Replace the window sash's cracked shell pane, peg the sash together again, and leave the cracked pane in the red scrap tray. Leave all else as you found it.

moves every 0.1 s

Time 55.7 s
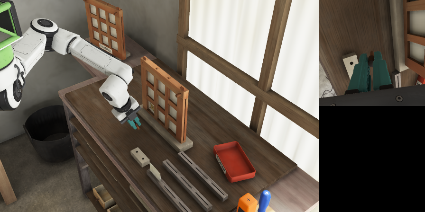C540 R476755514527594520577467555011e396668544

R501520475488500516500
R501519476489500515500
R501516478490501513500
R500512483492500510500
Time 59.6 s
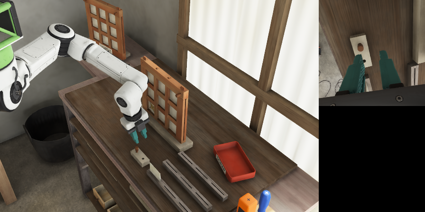C540 R480760503514598510580483557028e409671542

R516479504512500484500
R515479503511500484500
R515479503511500484500
R516478504512500484500
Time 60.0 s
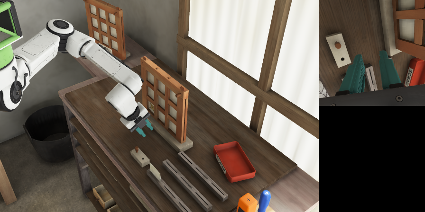C540 R488750505539588527572453551028e409668542

R516478504512500484500
R515477503512500484500
R514477503511500483500
R514477503511500483500
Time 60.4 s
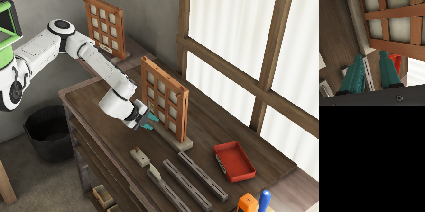C540 R493742506555573540560432542028e410668542

R514477503512500484500e507503498
R514477502512500484500e511502496
R514476502512500484500e510505496
R513476502512500484500e508507497
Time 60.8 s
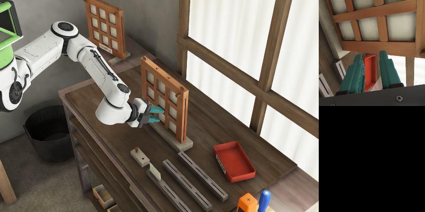C540 R500731508572548551539412528028e413670541

R513476502512500484500e509507496
R513476501512500484500e510506496
R513477502511499484500e511507495
R515476503511500484500e512503495
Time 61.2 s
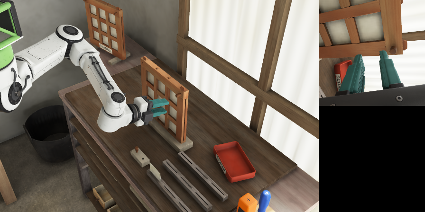C540 R505721508579521557517402512028e417672539

R516478505511500485500
R519483509508500488500
R521490512505500493500
R520495514
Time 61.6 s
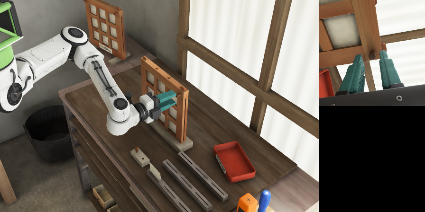C540 R513714512581501558501400501028e421673537

R517498512
R510500507
hold
hold
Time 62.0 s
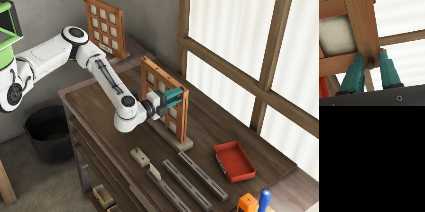C540 R518714515581500558500400500028e422673537

hold
hold
R500499499500500500472
hold
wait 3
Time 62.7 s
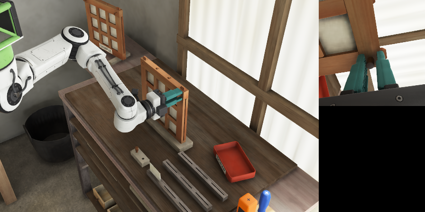C540 R518714515581500558500400500015e422673537

hold
hold
hold
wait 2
R493500496e501499499
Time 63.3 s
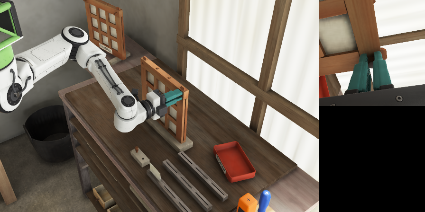C540 R518714515581500558500400500011e422673537

R486500491e499500500
R482499487e498502500
R480500486e497505500
R480504486498500502500e497503501
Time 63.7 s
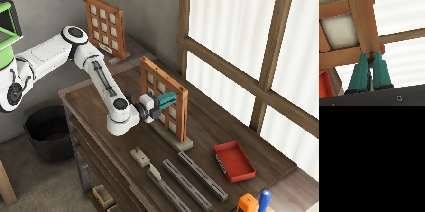C540 R512714511581500558500400500011e421673537

R482509487496500506500
R486515491493500510500
R490521494490500514500
R491523495489500516500
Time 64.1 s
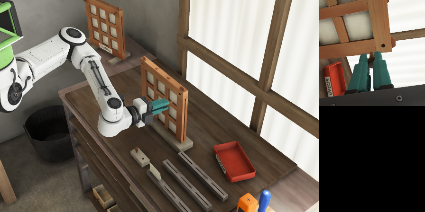C540 R505720506580516557513401510011e418674538

R491523494488500516500
R491523495488500516500
R491523495488500516500e496495502
R491523494489500516500
